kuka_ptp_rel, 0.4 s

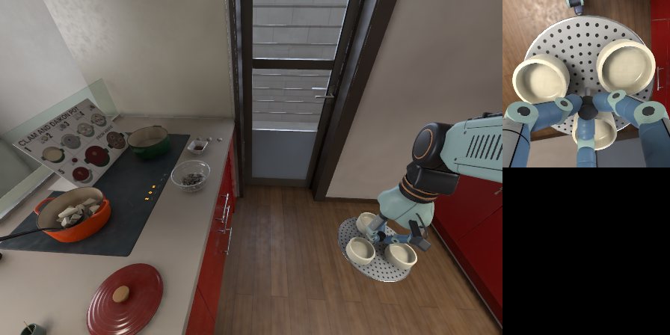R joints 16 -5 123 2 58 -62, 325 -90 274, -1 0 -100, 70 71 0, 13, tips 0 -13 145, 14 8 146, -12 7 145. Torso joints 311. Base. Camera 55 212 719, 75 2 -66, 3 -100 0

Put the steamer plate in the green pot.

PTP_REL {A1 -0.03, A2 0.05, A3 -0.04, A4 -0.01, A5 0.01, A6 0.04}
GRIP(0.0)
SET_thumb({thumb_x 0.0, thumb_y 1.0, thumb_z 0.0})
SET_base({forward 97.8, left 1.0, turn_left 0.15})
